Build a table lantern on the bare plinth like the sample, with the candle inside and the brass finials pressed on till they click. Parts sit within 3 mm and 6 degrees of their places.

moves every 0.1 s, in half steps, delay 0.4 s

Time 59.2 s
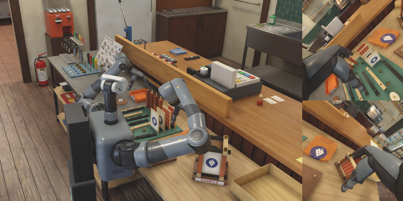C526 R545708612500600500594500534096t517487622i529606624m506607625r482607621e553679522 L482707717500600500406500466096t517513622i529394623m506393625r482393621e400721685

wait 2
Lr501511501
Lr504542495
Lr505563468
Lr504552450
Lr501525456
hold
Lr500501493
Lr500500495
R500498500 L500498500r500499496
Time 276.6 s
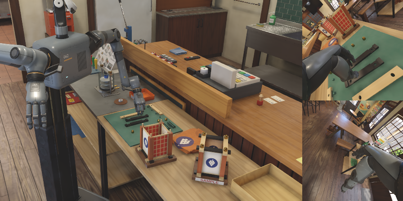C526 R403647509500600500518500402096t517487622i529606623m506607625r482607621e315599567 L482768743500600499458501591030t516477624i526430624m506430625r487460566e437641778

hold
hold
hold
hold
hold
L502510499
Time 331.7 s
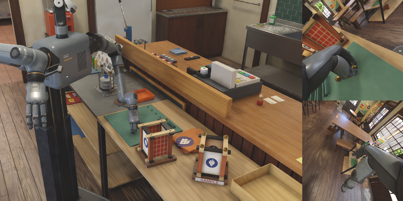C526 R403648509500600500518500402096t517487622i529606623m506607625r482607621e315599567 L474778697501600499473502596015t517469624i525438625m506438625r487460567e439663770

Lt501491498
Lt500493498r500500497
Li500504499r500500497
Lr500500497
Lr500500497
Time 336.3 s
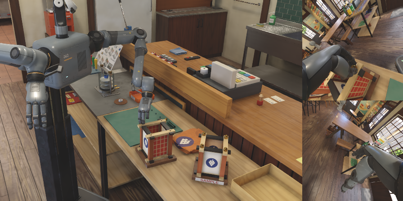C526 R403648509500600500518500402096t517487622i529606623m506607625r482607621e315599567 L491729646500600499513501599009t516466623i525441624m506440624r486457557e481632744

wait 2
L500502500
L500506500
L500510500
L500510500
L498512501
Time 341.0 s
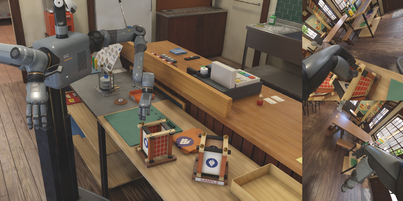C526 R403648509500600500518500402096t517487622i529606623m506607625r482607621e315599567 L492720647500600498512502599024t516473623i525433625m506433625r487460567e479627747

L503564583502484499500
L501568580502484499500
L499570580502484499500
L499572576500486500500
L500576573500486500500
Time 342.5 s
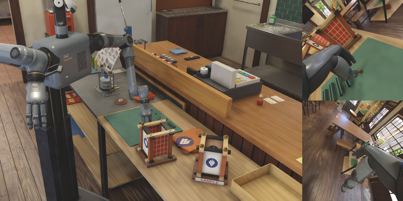C526 R403648509500600500518500402096t517487622i529606623m506607625r482607621e315599567 L494769702500600499474501596024t516473623i525433625m506433625r487460567e458648766

hold
L498512496
L496524495502500499500
L496530497
L499528498
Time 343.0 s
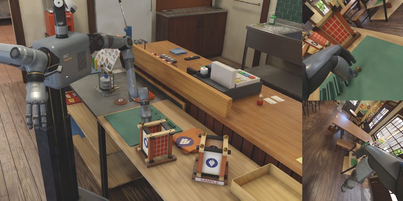C526 R403648509500600500518500402096t517487622i529606623m506607625r482607621e315599567 L493772703500600499473501596024t516473623i525433625m506433625r487460567e458650765

L500516500
hold
L500500500
hold
Lt500499500i500502500m500503500
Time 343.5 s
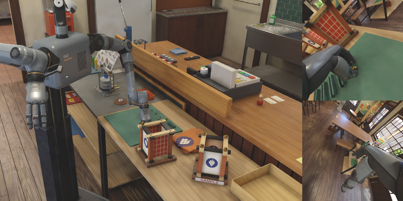C526 R403648509500600500518500402096t517487622i529606623m506607625r482607621e315599567 L493778702501600500473500596024t516473623i525433625m506433625r487460567e457655764

Lt500496500i500505500m500505500
Lm500505500
Li500505500m500505500
Lt500497500i500505500m500505500
Lt500497500i500505500m500505500
Lt500501500i500505500m500500499
Lt501498500i500501500m500502499
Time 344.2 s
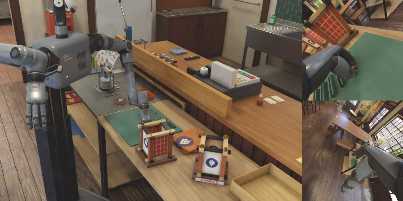C526 R403648509500600500518500402096t517487622i529606623m506607625r482607621e315599567 L493778702501600500473500596017t516471623i525437625m506437625r487460567e457656764

Lt501493498i500502499m500503498r500500498
Lt501491498m500504499r500500497
Li500503499
Li500504499m500504499r500500497
Lr500500497
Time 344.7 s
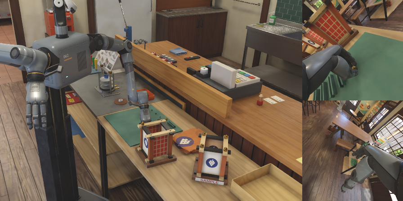C526 R403648509500600500518500402096t517487622i529606623m506607625r482607621e315599567 L493778702501600500473500596014t516471624i525441625m506440625r487460567e457656764

hold
Lt500492498r500500497
hold
hold
L500486500m500504498r500499498
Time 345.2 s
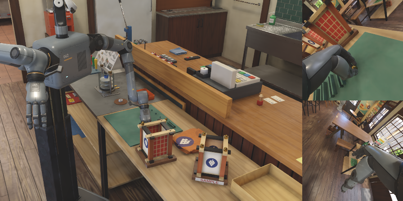C526 R403648509500600500518500402096t517487622i529606623m506607625r482607621e315599567 L493778702501600500473500596012t517469623i525441625m506441625r487460562e457656764

L500468500r500499498
L499444498t501491498i500504498r500499498
L500422496r500499498
L500406491r500499499
L501400484t501490497i500505498m500505498r500499499
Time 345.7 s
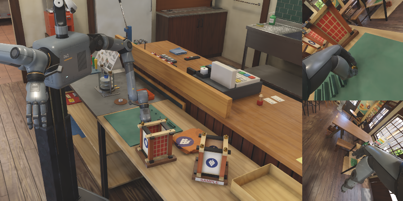C526 R403648509500600500518500402096t517487622i529606623m506607625r482607621e315599567 L493777702501600500473500596012t516469623i525441625m506441625r487459559e457655764

L500400478i500505499
L504398471
L504404462t501490497
L505408451
L506418439
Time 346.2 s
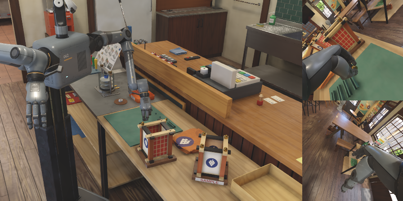C526 R403647509500600500518500402096t517487622i529606623m506607625r482607621e315599567 L493753700501600500473500596011t517469623i525441624m506441625r486457556e455638769

L510426429
L511442417
L512456407498502501500
L516472401
L515486399
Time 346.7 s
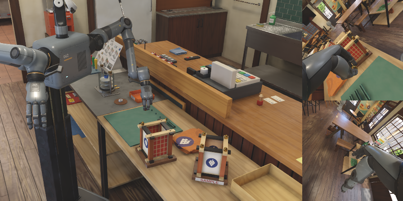C526 R403648509500600500518500402096t517487622i529606623m506607625r482607621e315599567 L495730689501600500473500596011t517468623i525441625m506441625r486457556e456620768

L516494396
L515498395
L513500395
L513502395e544568427
L513502395
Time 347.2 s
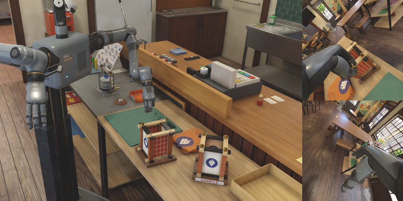C526 R403647509500600500518500402096t517487622i529606623m506607625r482607621e315599567 L498719661500600499474501597011t517468623i525441625m506441625r486457556e464632763

L515504399
L512516407
L510528424
L505532455499502498500
L502530486
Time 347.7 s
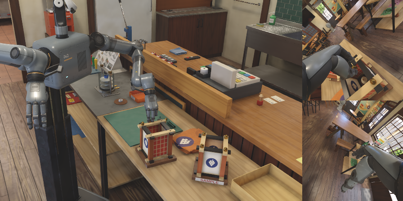C526 R403648509500600500518500402096t517487622i529606623m506607625r482607621e315599567 L502719632500600500474500597011t517468623i525441625m506441625r486457556e476653745

L501520502
hold
hold
hold
hold
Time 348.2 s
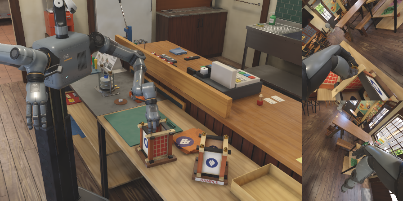C526 R403648508500600500518500402096t517487622i529606623m506607625r482607621e315599567 L503726618501600500475500597011t517468623i525441625m506441625r486457556e480663729

hold
hold
hold
hold
L503502501t500486496i499507497m500506498r500500501
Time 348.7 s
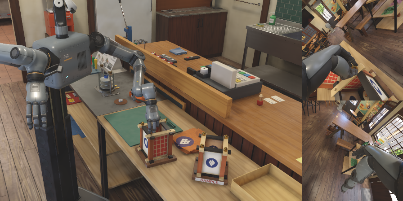C526 R403648509500600500518500402096t517487622i529606623m506607625r482607621e315599567 L503727618501600499475501597011t517468623i525441625m506441625r486457556e479664729

L503504501t502475491i499513495m500512495
L502506499t504464483i498519492m500518491
L500508500
L500510500t506464483i498519492m500519491
L500508500m500519490r500500499
L500504500
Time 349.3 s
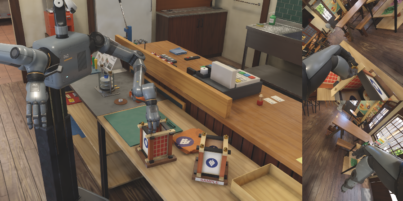C526 R403648509500600500518500402096t517487622i529606623m506607625r482607621e315599567 L504727618501600499475501597010t516468623i525442624m506441625r486457557e479664729

Lt505474488m500521489
L501504502t504479491i499514494m500519490r500500501
Lt504483494i499511496m500517492
Lt503487496i499509497m500514493r500501502
Lt503492498i500506498m500511495r500501502
